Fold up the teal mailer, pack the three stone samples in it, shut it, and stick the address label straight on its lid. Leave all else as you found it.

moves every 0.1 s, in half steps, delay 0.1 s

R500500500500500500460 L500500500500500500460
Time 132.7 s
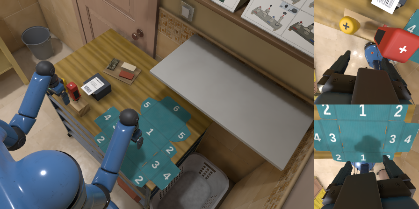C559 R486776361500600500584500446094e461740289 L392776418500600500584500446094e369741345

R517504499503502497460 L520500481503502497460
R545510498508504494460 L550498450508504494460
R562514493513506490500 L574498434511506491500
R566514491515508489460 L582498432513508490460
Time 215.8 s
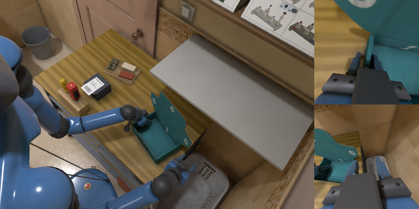C559 R552757332555557561574500433052e451756271 L507809409543585530558500418036e406756367

L462410488
L459414505
L459440542
L461470576
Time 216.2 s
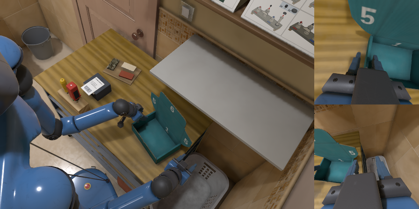C559 R552758333555557561574500433052e451756271 L499791407544585530558500418036e399756365

L465492596
L470502602
L476510602
L481512602501498502525
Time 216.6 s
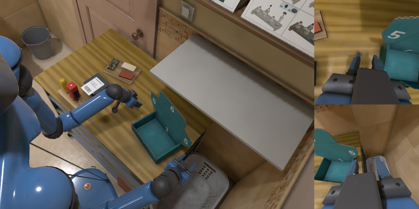C559 R552758333555557561574500433052e451756271 L492788426544585530558499418036e400756367

L482516601499494503500
L485518602497488503500
L487520601495482504500
L487520601495480504500
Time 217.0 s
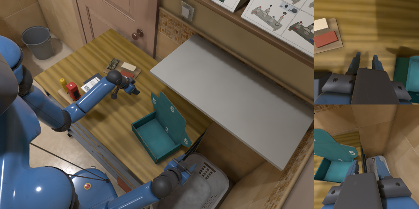C559 R552758333555557561574500433052e451756271 L488791449541586531561499421045e408755376

L485518602495480504500
L482518601494480507500
L475516598494482507500
L462512595495482504500
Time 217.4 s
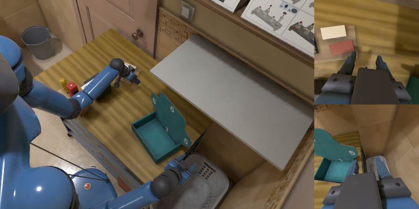C559 R552758333555557561574500433052e451756271 L485796472533589532572498431061e416750390

L444510583495480504500
L429506572495480504500
L418504568495480504500
L415502565493480505500
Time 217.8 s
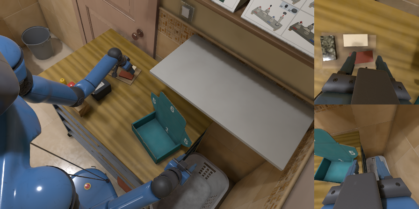C559 R552758333555557561574500433052e451756271 L473798491525591532581498442061e418745403

L417502564494482507500
L420504563494482507500
L434504550493480505500
L451500534495482504500
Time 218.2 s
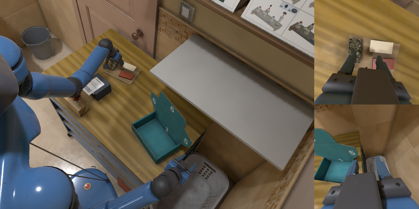C559 R552758333555557561574500433052e451756271 L455799505517594531589499454061e415739413

L475498517499490503500
L493498505501496502500
L499500498
hold
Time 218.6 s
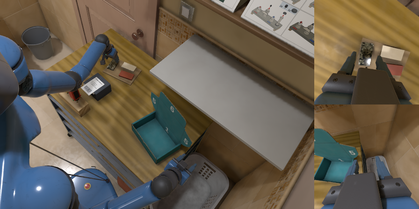C559 R552758333555557561574500433052e451756271 L448799510513594530593500463061e414737417

hold
hold
L501534502494500502500
L501562502489500505500
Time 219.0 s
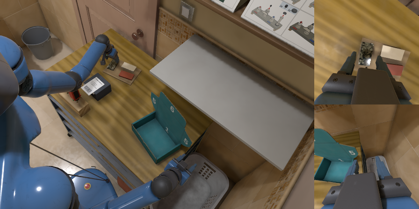C559 R552758333555557561574500433052e451756271 L448800510512595530593500463061e414737417

L502554499
L502532499498500501476
L500518500
L498508501
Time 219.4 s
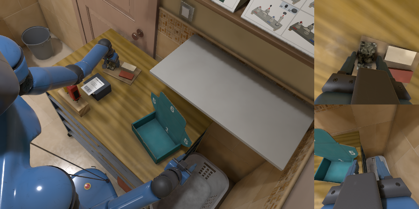C559 R552758333555557561574500433052e451756271 L448811510510596525593500463061e417731423

L499504498
hold
hold
L500502500500500500492
hold
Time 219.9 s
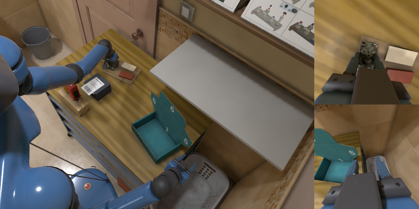C559 R552758333555557561574500433052e451756271 L448812510510596525593500463045e417731424

hold
L508460492
L521424482500502500500
L546430465501508497500
L570460446503514497500
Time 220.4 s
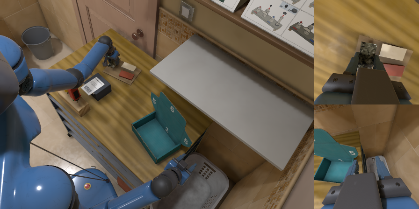C559 R552758333555557561574500433052e451756271 L451802508511596526592500461045e417734419

L583484434505520496500
L586492432505526496500
L585496433505526496500
L580496433505526496500
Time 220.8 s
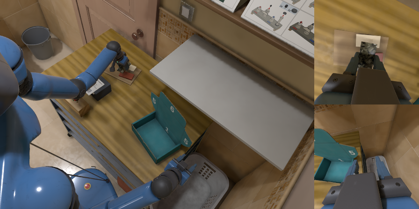C559 R552758333555557561574500433052e451756271 L470798493518595526585499447045e420740409

L570490424505526496500
L557486415505526496500
L538482405505526496500
L522478399505526496500
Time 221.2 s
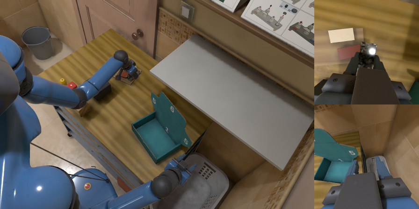C559 R552758333555557561574500433052e451756271 L484796476525593526572499431045e421745399

L514478396505526496500
L512478397503524497500
L513478399501516497500
L513478399501508497500
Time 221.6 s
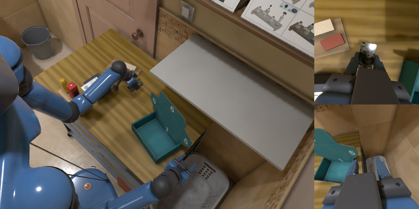C559 R552758333555557561574500433052e451756271 L487791453532592524559500419045e415752384

L513480399
L515480398
L522484399
L530490402
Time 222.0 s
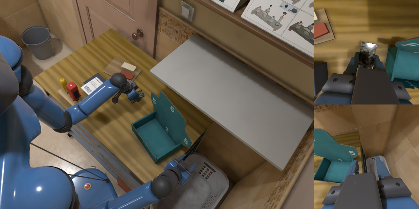C559 R552758333555557561574500433052e451756271 L490787430534591524557500418045e408755373

L540496405
L544498405
L547500406
L546504409
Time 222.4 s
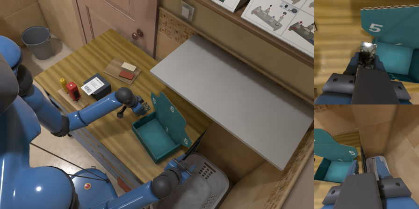C559 R552758333555557561574500433052e451756271 L499786409533591524557500418045e407755369

L542528425
L535552446498502501500
L521568473495502504500
L509572496492500508500
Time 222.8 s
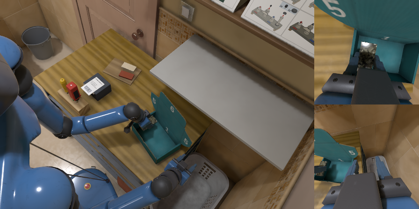C559 R552758332555557561574500433052e451756271 L508794394533592523556500417045e411755367

L505574507491500510500
L504570505491500510500
L501552502493500509500
L500528500496500506510
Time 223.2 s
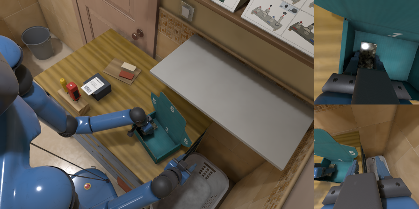C559 R552758333555557561574500433052e451756271 L509810395525595517557500418045e415754368

L500512500498500505500
hold
hold
hold
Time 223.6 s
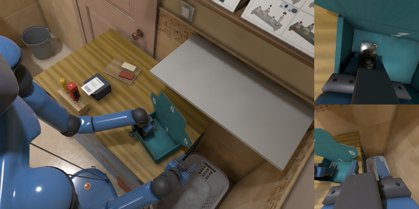C559 R552758333555557561574500433052e451756271 L509813395522596516557500418051e418753369

hold
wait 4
L497498499
hold
hold
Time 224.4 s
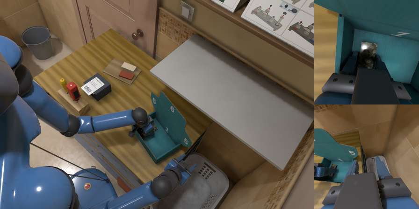C559 R552758333555557561574500433052e451756271 L509813395522596516557500418055e418753369

hold
L497456497503500492500
L493414494509500485500
L491412495514500481500
L491426499514500481500
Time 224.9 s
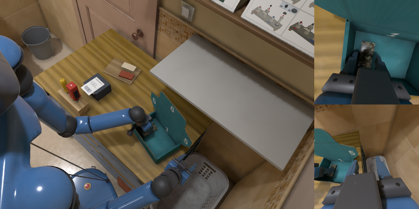C559 R552758333555557561574500433052e451756271 L508803394528594519557500418055e414754367

L484438518508500488500
L477448538
L471468560
L466490573
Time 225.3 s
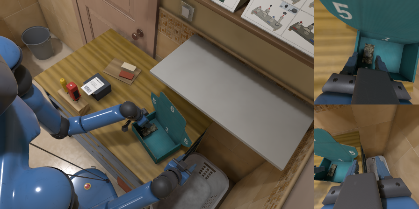C559 R552758332555557561574500433052e451756271 L505789398536590524556499417055e408755367

L461500577
L461498577
L463500577
L466502578502500499505
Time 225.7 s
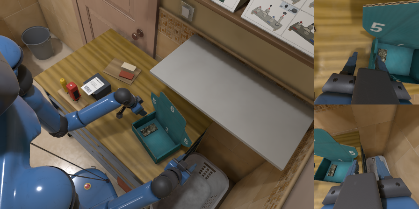C559 R552758333555557561574500433052e451756271 L497788415536590524556499417055e405756368

L471504580503502501500
L476508582502506504500
L483512581501518506500
L486514580500528511500
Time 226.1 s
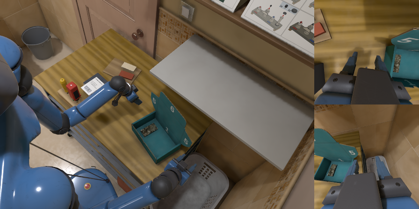C559 R552758333555557561574500433052e451756271 L490789432536590524554500416059e407755372

L486516580501532513500
L487516582501534513500
L489516581503534512500
L488516579503534512500
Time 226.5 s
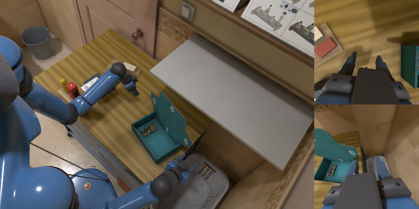C559 R552758333555557561574500433052e451756271 L487793450533593515533504406060e414752384

L486516580501534513500
L485514581501534513500
L477512579501534513500
L467512575501532513500
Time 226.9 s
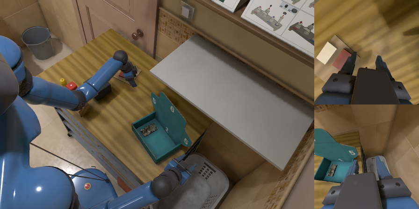C559 R552758333555557561574500433052e451756271 L485796468527596508506506400060e421745399

L456510571502532510500
L449506563502534510500
L454502550501534513500
L467502534501532513500
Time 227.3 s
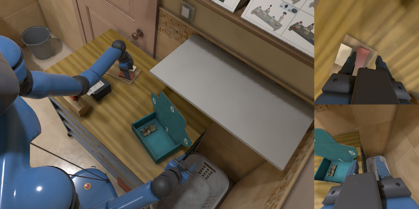C559 R552758333555557561574500433052e451756271 L476799484521598502480506402060e424736413

L483500516501520508500
L493500505
hold
hold
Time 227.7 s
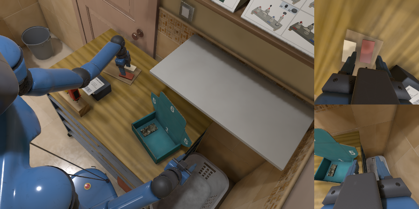C559 R552758333555557561574500433052e451756271 L471799489515599499465505407060e425732419

L500532500502500506500
L501562502504500509500
L500556500
L502534499501500502478
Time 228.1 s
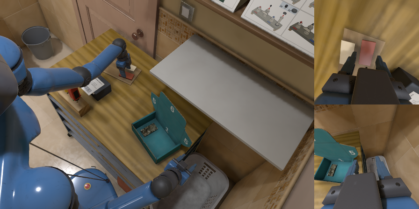C559 R552758333555557561574500433052e451756271 L471806489511599501465505407060e427730420

L500520500
L500510500
hold
hold
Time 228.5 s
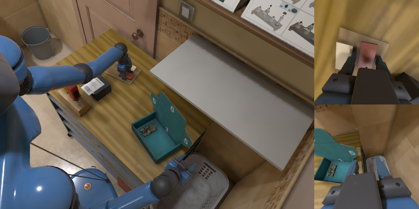C559 R552758333555557561574500433052e451756271 L471812489510599501465505407057e428727422

hold
hold
L500498500500500500491
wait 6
L503466497
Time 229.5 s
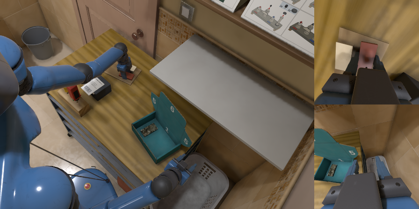C559 R552758333555557561574500433052e451756271 L471812489510599501465505407045e428727422

L507434491502498499500
L520436476501494497500
L535452459498488496500
L543470449499478492500
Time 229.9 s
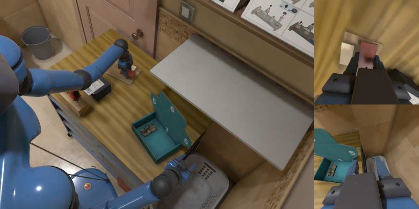C559 R552758333555557561574500433052e451756271 L474800485511599502468506405045e427733417

L546486441500470489500
L540490435499466487500
L529486431499466487500
L519484429499468487500
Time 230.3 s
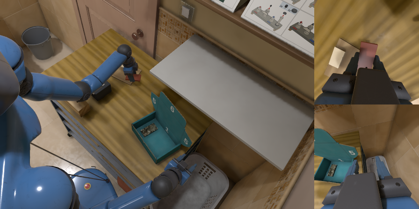C559 R552758333555557561574500433052e451756271 L483797472518598506491507401045e426740406

L512482427499468487500
L510482426499466487500
L510482428499466487500
L510482428499466487500
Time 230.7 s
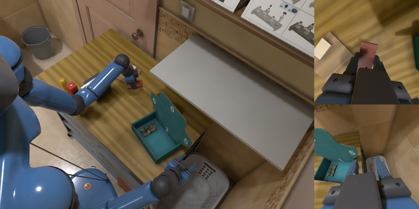C559 R552758333555557561574500433052e451756271 L486793456526596511517507402045e420748392

L510482428499466487500
L510482428499466487500
L510482428499468487500
L510484428499470487500
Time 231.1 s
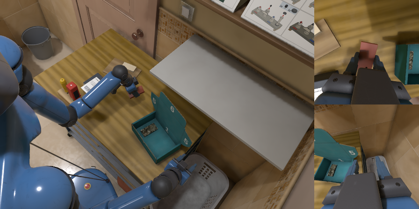C559 R552758333555557561574500433052e451756271 L489789440531593518543504410045e413753379

L515486428500474489500
L522488430499484494500
L527492430
L531496430
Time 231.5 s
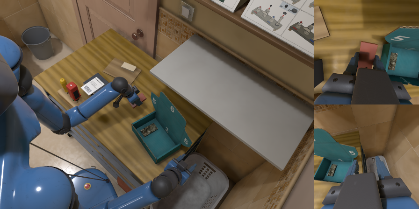C559 R552758333555557561574500433052e451756271 L493786424533591524557501418045e408755371

L534498433
L536500432
L536500432
L536498432
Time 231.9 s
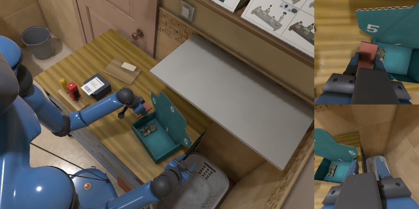C559 R552758333555557561574500433052e451756271 L500786409533591523557500418045e408755369

L536498432
L536498432
L536500432
L537500434
